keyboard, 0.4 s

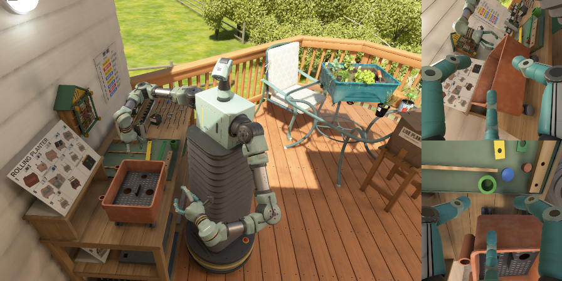R -460 981 1168, 8 100 3, 86 -5 -50, 70, tips 0 -43 147, 37 22 147, -37 21 147. L -119 922 773, -53 0 85, 73 50 46, 67, tips 0 42 146, 36 -21 147, -36 -21 146. Base. Camera 1999, 0 61 79, 100 -1 0

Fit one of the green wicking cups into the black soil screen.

R> a1 f77 w2 e1
